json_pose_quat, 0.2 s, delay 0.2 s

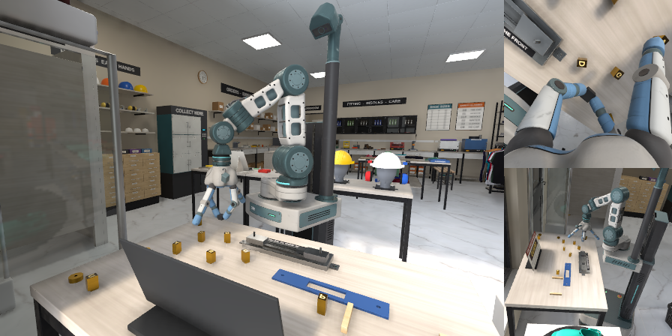R 368 57 79, 1 0 -100, 34 -94 1, 15, tips 0 -17 157, 115 0 146, 0 17 157, -126 0 136. Base. Camera 765 706 324, -62 -77 -12, -78 63 1
{"arm": {"position": [0.368, 0.057, 0.079], "rotation": [0.003, 0.985, 0.173, 0.003], "gripper": 0.015, "thumb": [0.000, -0.017, 0.157], "index": [0.115, 0.000, 0.146], "middle": [0.000, 0.017, 0.157], "ring": [-0.126, 0.000, 0.136]}, "base": [0.000, 0.000, 0.000]}

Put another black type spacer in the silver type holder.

{"arm": {"position": [0.331, 0.160, 0.078], "rotation": [-0.001, 0.971, -0.238, 0.004], "gripper": 0.001, "thumb": [0.000, -0.011, 0.154], "middle": [0.000, 0.007, 0.152]}}
